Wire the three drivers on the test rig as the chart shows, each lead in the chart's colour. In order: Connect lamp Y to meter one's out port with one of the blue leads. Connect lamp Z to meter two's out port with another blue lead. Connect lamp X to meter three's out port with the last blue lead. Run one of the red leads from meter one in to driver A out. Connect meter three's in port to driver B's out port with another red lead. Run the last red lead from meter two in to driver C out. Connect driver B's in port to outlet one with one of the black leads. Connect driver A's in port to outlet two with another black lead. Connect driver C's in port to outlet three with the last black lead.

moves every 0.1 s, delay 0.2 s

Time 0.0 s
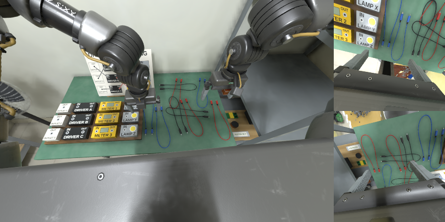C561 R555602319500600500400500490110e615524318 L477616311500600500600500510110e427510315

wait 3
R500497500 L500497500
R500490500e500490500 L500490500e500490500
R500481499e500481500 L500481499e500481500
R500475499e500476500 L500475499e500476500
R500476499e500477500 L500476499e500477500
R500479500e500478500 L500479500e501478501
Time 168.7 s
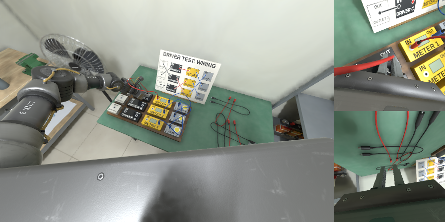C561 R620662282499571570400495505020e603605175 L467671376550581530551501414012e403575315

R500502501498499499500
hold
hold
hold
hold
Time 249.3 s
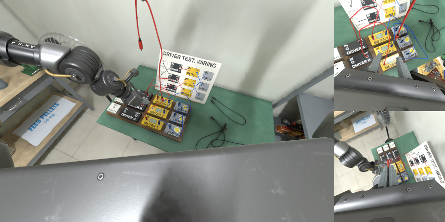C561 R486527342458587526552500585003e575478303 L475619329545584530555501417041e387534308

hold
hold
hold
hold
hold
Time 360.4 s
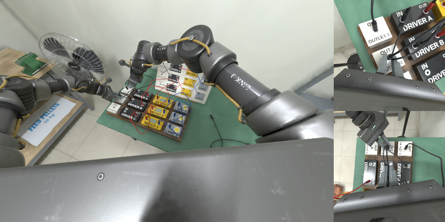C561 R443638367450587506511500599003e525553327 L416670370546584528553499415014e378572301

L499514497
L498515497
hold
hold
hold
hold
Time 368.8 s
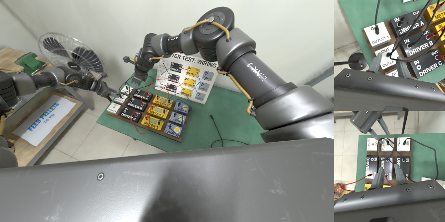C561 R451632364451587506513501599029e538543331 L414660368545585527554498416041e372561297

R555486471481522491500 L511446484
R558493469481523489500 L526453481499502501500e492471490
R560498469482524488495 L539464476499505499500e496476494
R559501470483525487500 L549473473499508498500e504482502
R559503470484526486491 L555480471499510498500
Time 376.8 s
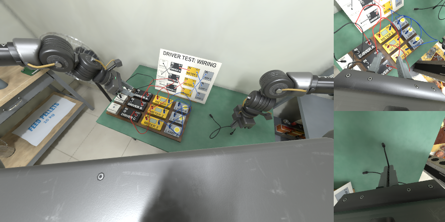C561 R593645304495599487496487401003e646554292 L456617340552584517531500405041e371537296

R477436524498494522500
R478437523499493522500e504481492
R480437521501491522500
R482436520502490521500
R484435517504489520500
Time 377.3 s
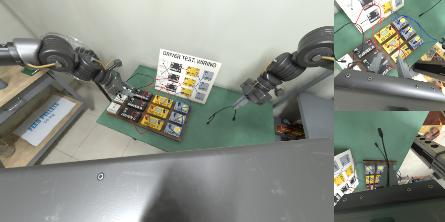C561 R581613316461590481511484402003e650544285 L456617340552584517531500405041e371537296

R485434514506488519500
R487435511510487518500
R488435509512486517500
R487436507515485515500e497483500
R485437506517484513500e495477501
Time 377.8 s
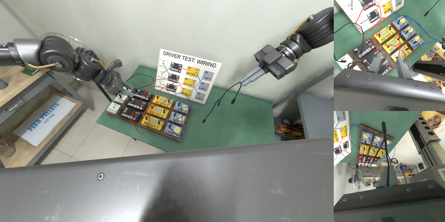C561 R574581323438576480534503406003e650537283 L456618340552584517531500405041e371537296

R481438506520483510500e492470502
R477440506522483508500
R471444507524482505500
R466450508526481502500
R459457510528480499500
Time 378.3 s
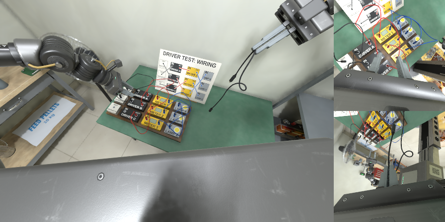C561 R566552326430569483553535423003e647525284 L456618340552584517531500405041e371537296

R453464512528481496500
R446471514529482493500e460456519
R441477515530482490500
R435484516531483488500
R431489517530484487500
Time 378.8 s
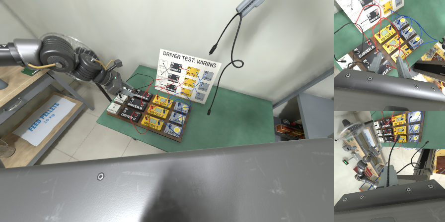C561 R542531332438579497576559474003e632506294 L456618340552584517531500405041e371537296

R428493519530484487500
R428496520530485487500e429463508
R430498520529487488500
R435499517528489489500
R442499515525490491500
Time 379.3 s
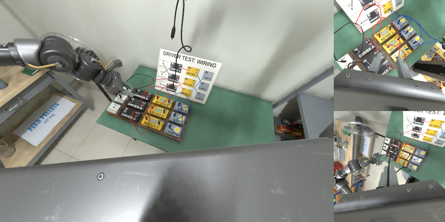C561 R507526341455586525588539526003e599484301 L456618340552584517531500405041e371537296

R448499514523491492500
R456499514519492494500
R463499512516494495500
R471498509513496497500
R477498506511497497500e476496494
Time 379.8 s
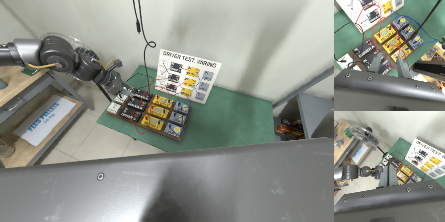C561 R480526349461578550586511551003e569476301 L456618340552584517531500405041e371537296

R485499504508498498500e484497495
R491499502505498499500e491499497
Re497500499
hold
hold
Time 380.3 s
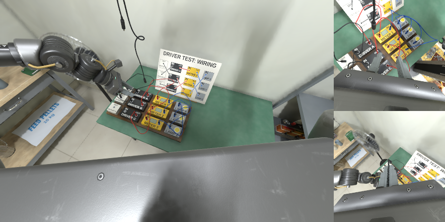C561 R470525351461571559583499556003e558475299 L456618340552584517531500405041e371537296

R501500500
hold
hold
hold
hold
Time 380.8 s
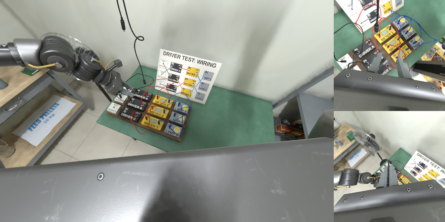C561 R470525351461571559583500556003e557475299 L456618340552584517531500405041e371537296

hold
hold
hold
hold
hold
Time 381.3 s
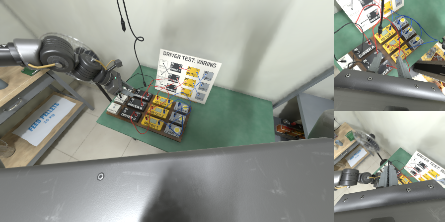C561 R470525351461571559583500556003e557475299 L456618340552584517531500405041e371537296

hold
hold
hold
hold
hold
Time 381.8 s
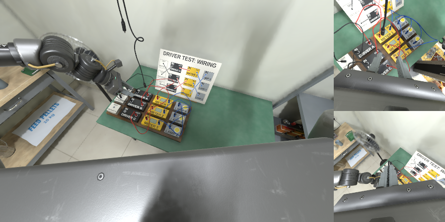C561 R470525351461571559583500556003e558475299 L456618340552584517531500405041e371537296

hold
hold
hold
hold
hold
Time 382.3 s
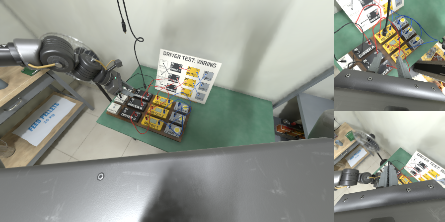C561 R470525351461571559583500556003e558475299 L456618340552584517531500405041e371537296

hold
hold
hold
hold
hold
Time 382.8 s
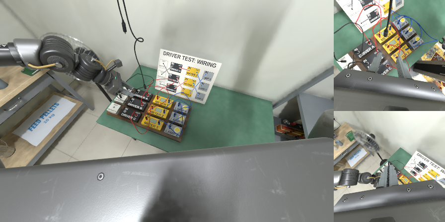C561 R470525351461571559583500556003e558475299 L456618340552584517531500405041e371537296

hold
hold
hold
hold
hold
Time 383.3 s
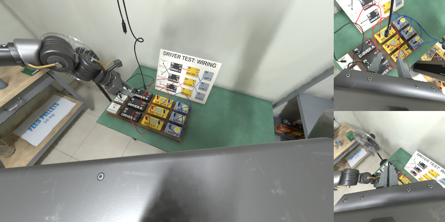C561 R470525351461571559583500556003e558475299 L456618340552584517531500405041e371537296

hold
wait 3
L503501502
L507502506
L513504512
L516505516
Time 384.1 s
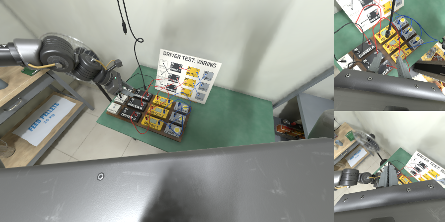C561 R470525351461571559583500556003e558475299 L456618340552584517531500405041e372537297

L514505514501499500500
L510504510
hold
L502500500
hold
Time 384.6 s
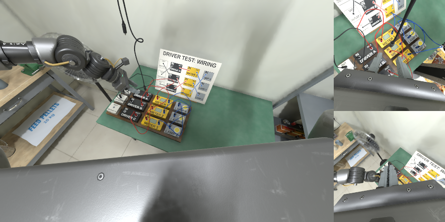C561 R470525351461571559583500556003e557475298 L462620346552584518532500405041e377539302

hold
hold
L502500500
L503501500499500500497
L506502500
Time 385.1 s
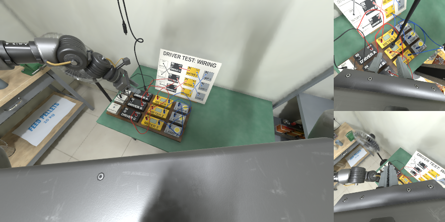C561 R470525351461571559583500556003e558475299 L463620347552584518532501405041e378539303

L508502500
L511502502500501501497
L513501503500501501493
L515501504e513498509
L515501504e511499508
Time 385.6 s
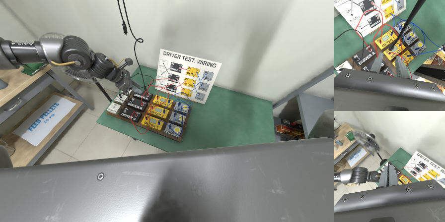C561 R470525351461571559583500556003e558475299 L466621347552584517532500405035e381540305

L512500504e511499507
L509500503e508499505
hold
hold
hold
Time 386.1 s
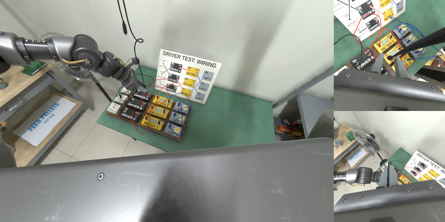C561 R470525351461571559583500556003e557475299 L471622349551584517531500405031e386539308

L501500499500500500470
hold
hold
hold
hold
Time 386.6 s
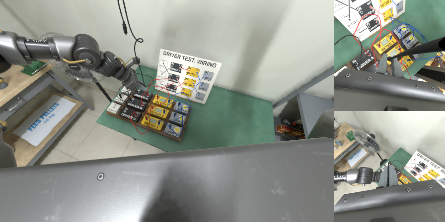C561 R470525351461571559583500556003e558475299 L472622349551584517531500405013e387539309

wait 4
R499507500499499499500 L493501498500499499500
R496516500498497498500 L484502497
R490531501497494496500 L469506494499498499500
R484542502495491494500 L458510492498496498500
R482550503494490493500 L451517490498495498500e464510472
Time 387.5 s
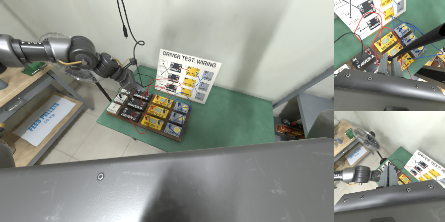C561 R469528352461572557582499557003e556476300 L469622349552584517532499405012e383540307

R481553503494490493500 L450523490499494499500
R482553502495490495500 L454529491500494500500
R484553501495490496500 L458535491500493500500
R485552502495490497500e483529517 L463539493501493501500
R485552502496490497500 L467542494501493502500
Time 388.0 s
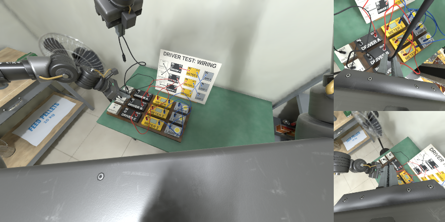C561 R460556353461582542570497571003e549488311 L445634344552583520541497409012e368547294

R483553502497491498500 L472542495501494502500e491521487
R482551502498492499500 L479538496502495502500e497518494
R484551503498493499500 L489533497
R486547503498493500500 L497526498
R490535502499495500500 L500518500
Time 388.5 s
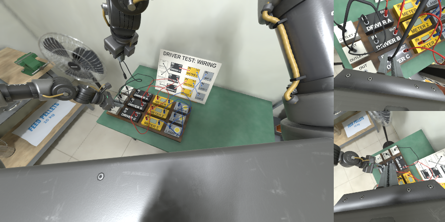C561 R451582354459586530558499581003e539503319 L430654341547584527550500414012e362558286

R494522500500497501500 L501510500
R497510499 L501504499
R499503498500499500500
L501500499
hold
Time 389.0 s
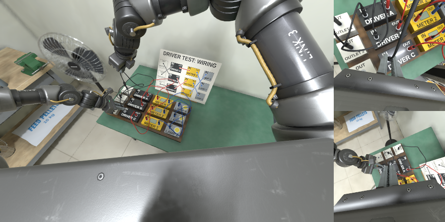C561 R446596355457586527553500585003e534515323 L429661341547584528551500414012e363563286

hold
hold
R501499500
R502499499
hold
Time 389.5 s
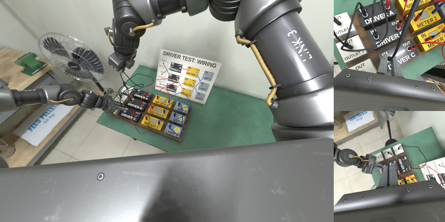C561 R446596355457587526552500585003e534515323 L429661341547584528551500414012e363563286

hold
R501499500
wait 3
L501503499
L501507499
L501510499
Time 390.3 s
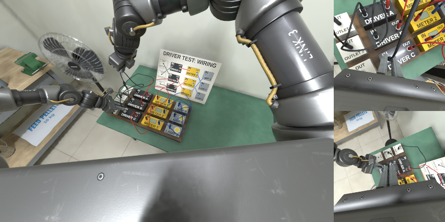C561 R446596355457587526552500585003e534515323 L429661341547584528551500414012e363563286

L501508500
L501507500
L501506500
L501506499
L501505500
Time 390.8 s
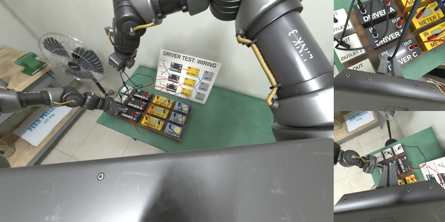C561 R446596355457587526552500585003e534515323 L430665341547584528551500414012e364566287

L500506499
L500508499
L500510499
L500512499
L499514499
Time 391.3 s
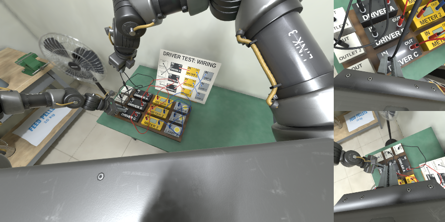C561 R446596355457586526552500585003e534515324 L429666342547583528551501414012e364567288

L499516499
L499518499
L499518499
hold
hold
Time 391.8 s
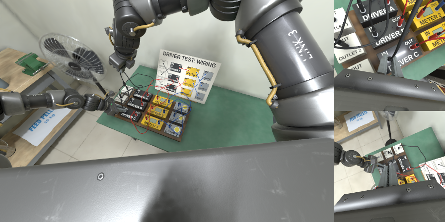C561 R446595355457586527552500585003e533515324 L429667342548583529550501414013e363568288

hold
L498514498
hold
L498511498
L498506498
hold
L501506498
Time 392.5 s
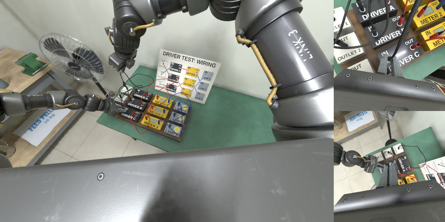C561 R446595355457586526552500585003e533515324 L429667342548583529550501414012e363569287

L500506498
L500507498
hold
L500507498
hold
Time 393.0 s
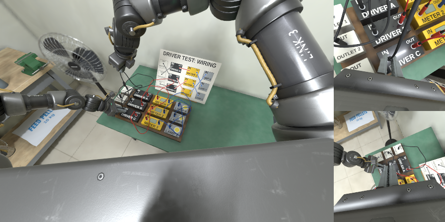C561 R446595355457586526552500585003e534515324 L429669341547583529551501414012e364569287

hold
hold
L500508498
L500510498
L500511498
L500510498
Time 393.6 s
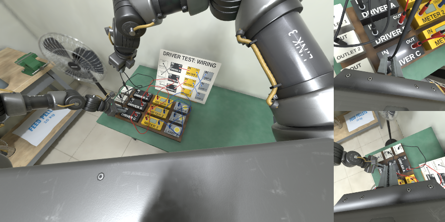C561 R446595355457586526552500585003e534515324 L429669341547583529551501414012e364569287

hold
hold
hold
hold
hold
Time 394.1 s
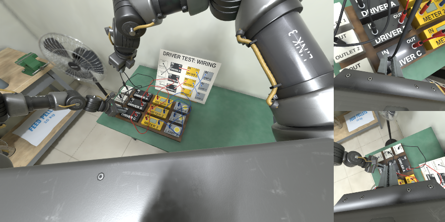C561 R446595355457586526552500585003e533515324 L429670342548583529551501414012e364570287

L500505498e502498503
L500501499
L500499499
hold
L500498499
hold
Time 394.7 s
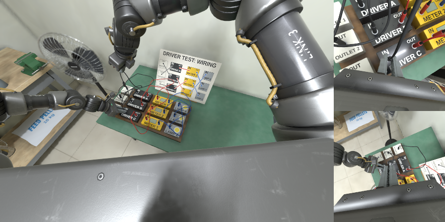C561 R446596355457587526552500585003e534515323 L429670341547584528551500414012e365569287

hold
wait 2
L500498499500500500510
L500498499500500500508
hold
hold
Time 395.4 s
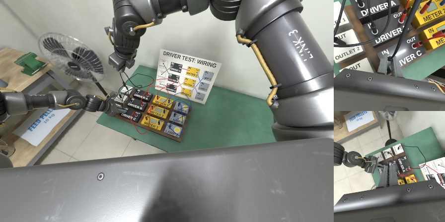C561 R446596355457587526552500585003e534515323 L429670341547584528551500414012e365569287

L501500500500500500510
L501501500
hold
hold
L500499499500500500509
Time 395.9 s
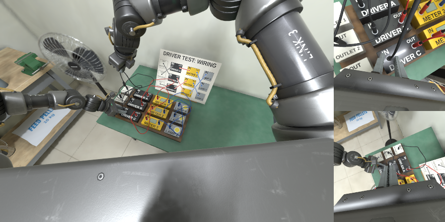C561 R446596355457587526552500585003e534515323 L429669341547584528551500414027e365569287

L499495499
L498488498
L494477496
L492468494500499500500
L490460497500498500500
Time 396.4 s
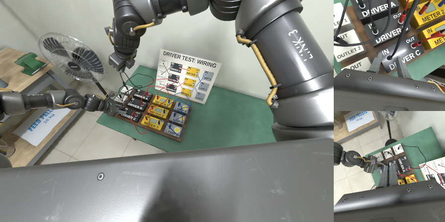C561 R446596355457587526552500585003e534515323 L429668341547584528551500414039e364567287

L494455502499497500500e489471490
L502452514499494500500e497470500
L510451526499491500500e505472510
L515452533499488500500e510474516
L516456533500488500500e514477518
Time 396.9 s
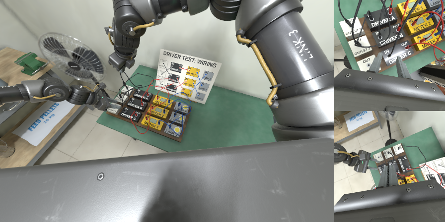C561 R446595355457587526552500585003e534515323 L425650340546584529554500416039e358555282

L513466525500490500500
L508479515500494501500
L503489507
L501496502501499500500
hold
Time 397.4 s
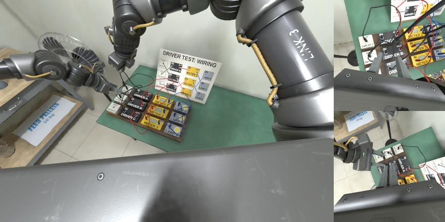C561 R446595355457587526552500585003e534514323 L431629354540584536568499427039e363544288

hold
hold
L503498500
L505496500
L507494500
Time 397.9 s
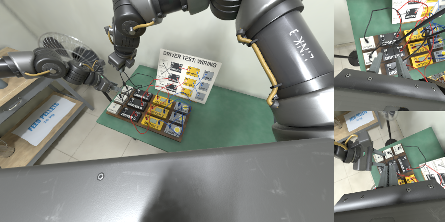C561 R446595355457587526552500585003e534514323 L431627355539584538569500428039e364544289

L509494501500501500495
L511496504
L512498507500500500491
L512500509
L512500509
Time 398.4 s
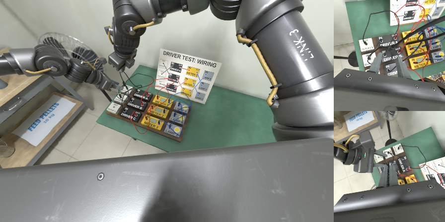C561 R446595355457587526552500585003e534514323 L435625356540584537569500427034e365543291

L510500508
L507500506
hold
L502500500
hold
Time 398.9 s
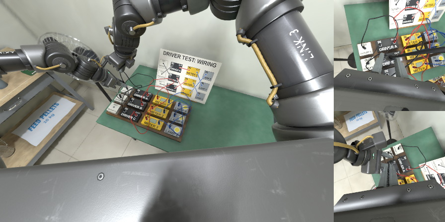C561 R446595355457587526552500585003e534514323 L439625361540584537569500428030e370543295

L501499499500500500470
hold
hold
hold
hold
L500500500
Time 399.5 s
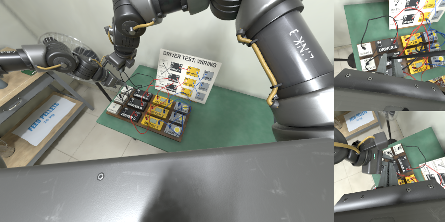C561 R446595355457587526552500585003e534514323 L440625361540584537569500428015e370543296

hold
hold
hold
R496504497501498501500 L495503497500501500500
R490509495501496503500 L487507494499503500500
R481519492501493505500 L473513490498505499500e485504485
